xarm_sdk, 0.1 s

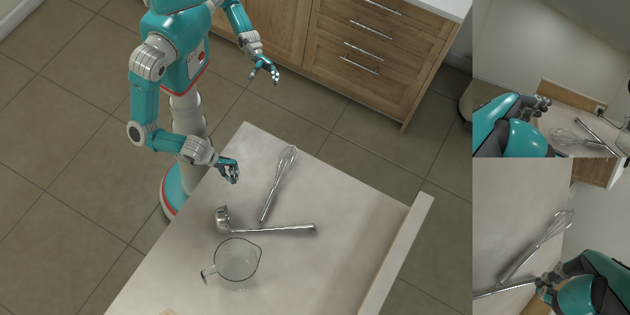R 355 -236 1024, 68 -39 -62, 34 92 -21, 0, tips 10 28 81, 16 31 82, 4 31 82, -6 27 40, -14 27 36. L 260 87 1076, 31 -94 -12, -95 -29 -13, 63, tips 10 8 81, 14 -69 82, 3 -70 83, -8 -70 80, -19 -69 68. Camera 718 -771 2390, -26 39 -88, 85 53 -1
right.set_servo_cartesian([354.7, -236.1, 1024.0, -161.5, 48.9, 174.0])
right.set_gripper_position(0)
right.move_thumb(10.0, 27.6, 80.8)
right.move_index(15.6, 31.3, 82.4)
right.move_middle(4.0, 30.8, 82.1)
right.move_ring(-6.2, 26.8, 40.1)
right.move_little(-13.8, 26.6, 35.7)
left.set_servo_cartesian([259.9, 87.2, 1076.1, -133.0, -79.8, -119.2])
left.set_gripper_position(850)
left.move_thumb(9.9, 7.6, 81.3)
left.move_index(13.9, -69.4, 82.1)
left.move_middle(2.6, -69.7, 82.7)
left.move_ring(-8.3, -70.2, 80.2)
left.move_little(-18.6, -68.6, 67.6)

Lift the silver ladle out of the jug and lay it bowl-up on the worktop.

right.set_servo_cartesian([357.3, -248.8, 1032.9, -176.4, 47.3, 150.9])
right.move_thumb(9.8, 30.0, 79.5)
right.move_index(14.8, 29.6, 82.1)
right.move_middle(4.1, 29.8, 80.8)
right.move_ring(-6.3, 26.8, 40.2)
right.move_little(-13.6, 26.7, 35.8)
left.set_servo_cartesian([259.8, 87.0, 1076.2, -132.7, -79.7, -119.5])
